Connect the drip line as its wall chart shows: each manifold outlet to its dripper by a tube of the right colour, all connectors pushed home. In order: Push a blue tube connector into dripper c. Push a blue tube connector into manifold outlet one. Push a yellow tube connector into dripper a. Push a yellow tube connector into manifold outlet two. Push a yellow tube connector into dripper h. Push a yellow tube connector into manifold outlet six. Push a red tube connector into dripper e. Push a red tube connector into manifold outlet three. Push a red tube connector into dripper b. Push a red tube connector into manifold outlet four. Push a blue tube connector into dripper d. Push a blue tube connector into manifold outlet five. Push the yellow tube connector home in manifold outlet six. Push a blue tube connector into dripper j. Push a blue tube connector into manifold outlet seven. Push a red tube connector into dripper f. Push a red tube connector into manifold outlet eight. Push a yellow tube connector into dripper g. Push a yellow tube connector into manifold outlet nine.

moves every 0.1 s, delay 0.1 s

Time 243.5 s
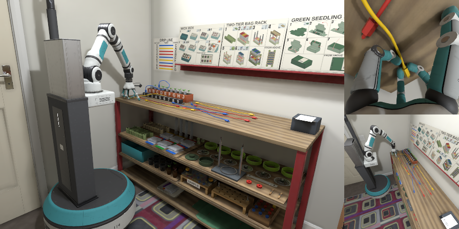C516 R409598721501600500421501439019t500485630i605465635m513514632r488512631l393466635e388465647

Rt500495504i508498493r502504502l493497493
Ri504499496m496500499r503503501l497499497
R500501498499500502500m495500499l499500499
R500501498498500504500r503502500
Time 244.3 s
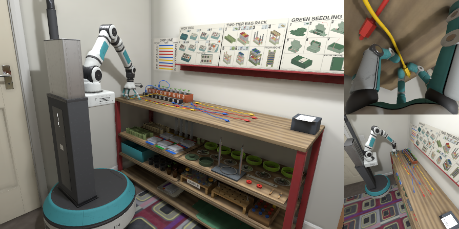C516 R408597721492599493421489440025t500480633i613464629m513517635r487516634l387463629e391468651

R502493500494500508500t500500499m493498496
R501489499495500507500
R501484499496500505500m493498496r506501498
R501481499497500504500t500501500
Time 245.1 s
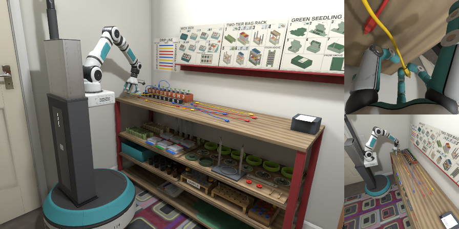C516 R409585721477596482424470442024t500481633i613464629m512516633r488516633l387463629e394468650

Rm492497495
R500499499m491497495
Rr508500498
Rt500501499m491496495
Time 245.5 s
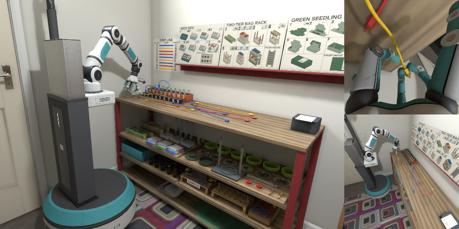C516 R409583721476595481424469442023t500481633i613464629m512516633r488516633l387463629e394468650

hold
R500497499501500498500m490496495
R500493499503500494500t500501499r509500497
R500487499506499490500m490496494
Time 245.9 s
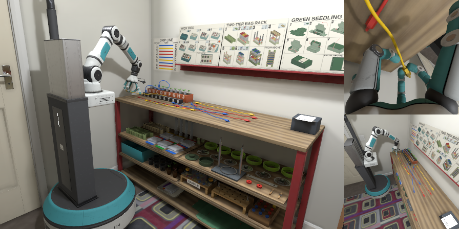C516 R409582721478596482424472442023t500481633i613464629m512516633r488515633l387463629e392467649

R500482499508499486500
R501478499509499484500
R500476498511498484500
R499474497512498484500m489496494r510499497
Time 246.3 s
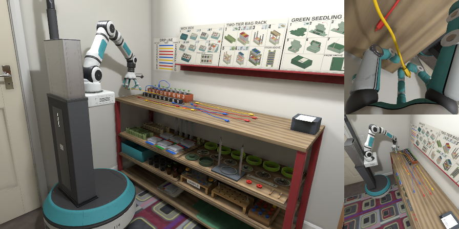C516 R410575722496600491421492439023t500481633i613464629m512516633r488515633l387463629e387460641

R499472497513498485500t500501499
R498470496514498486500
R498469495514498486500m489496493r510500496
R497467494514498487500
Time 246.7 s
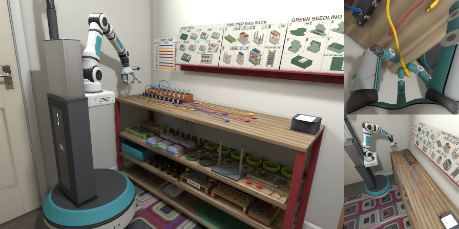C516 R410563722519598511424522438022t500482632i613464629m512515633r488515633l387463629e379452626

R497467494513498488500
R497466493512498489500m488496493r510500496
R497466493512498489500t500501500
R496466493511498489500r511500496
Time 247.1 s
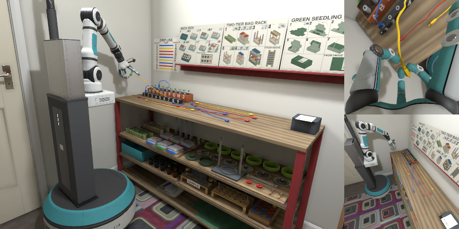C516 R409546720538587532434550444022t500482632i613464629m512515633r488515633l387463629e373447604

R496467492509499490500
R495467492509500489500r511501497
R495467491508501488500m487496493
R495467491508502488500
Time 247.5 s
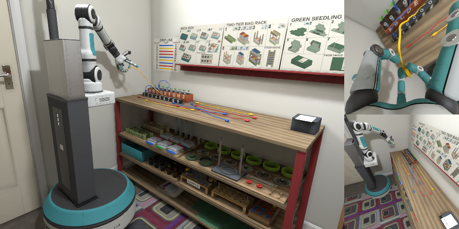C516 R407531718552573544445568451022t500482633i613464629m512515633r488515633l387463629e372447592

R495468491508503487500
R495469491508503486500r512501496
R494469492509504485500
R494472492509504484500m487496493
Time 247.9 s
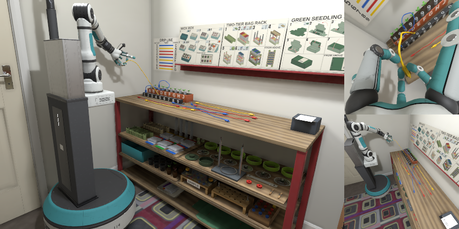C516 R405516715567556549459583462021t500482633i613464629m512515633r488515633l387463629e373447585

R495476492508504485500t500499500m486496493
R497483494506503489500
R498489496505502493500
hold
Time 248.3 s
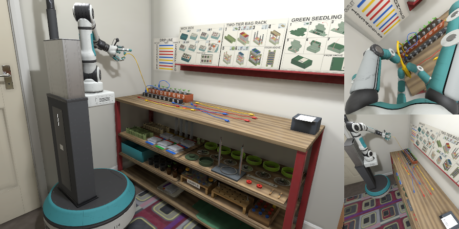C516 R403506713578537550474593473022t500482632i613464629m512515633r488515633l387463629e375447585

hold
Rm486497492r513501495
R501500498500500499500
hold
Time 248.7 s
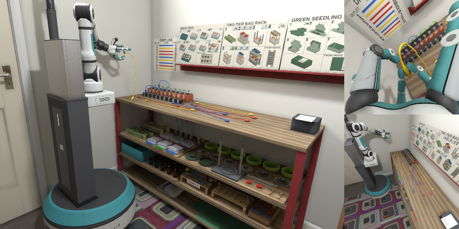C516 R403505712579535550475593474022t500481632i613464629m512515633r488515633l387463629e375447585

Rr513500495
hold
hold
Rm485498492
